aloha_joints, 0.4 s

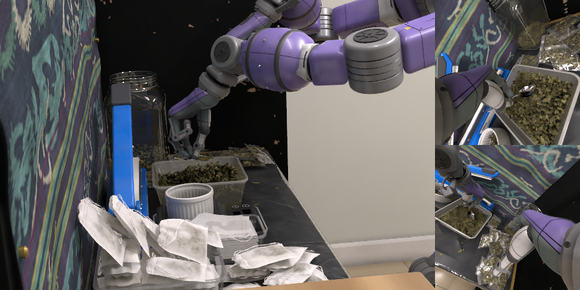R joints 95 43 -49 118 -131 99 -125, 539 -152 232, 0 0 -100, 100 0 0, 96, tips 15 -12 123, 21 106 124, 4 106 125, -13 107 122. L joints 106 17 -78 67 54 -60 18, 680 31 108, 5 17 -98, -85 52 5, 2, tips 14 -38 124, 23 -54 126, 6 -55 125, -10 -43 56. Torso joints 372. Camera 758 1417 501, -9 -96 -26, -99 11 -5
[1.842, 0.302, -1.366, 1.161, 0.950, -1.054, 0.308, 0.02, 0.014, -0.038, 0.124, 0.023, -0.054, 0.126, 0.006, -0.055, 0.125, -0.010, -0.043, 0.056, 1.653, 0.752, -0.861, 2.051, -2.292, 1.727, -2.186, 1.00, 0.015, -0.012, 0.123, 0.021, 0.106, 0.124, 0.004, 0.106, 0.125, -0.013, 0.107, 0.122, 0.372]

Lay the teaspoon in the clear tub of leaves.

[1.750, 0.276, -1.253, 0.987, 1.206, -0.964, 0.081, 0.00, 0.016, -0.050, 0.120, 0.023, -0.048, 0.123, 0.006, -0.050, 0.122, -0.010, -0.043, 0.056, 1.653, 0.752, -0.861, 2.051, -2.292, 1.727, -2.186, 1.00, 0.015, -0.012, 0.123, 0.021, 0.106, 0.124, 0.004, 0.106, 0.125, -0.013, 0.107, 0.122, 0.372]
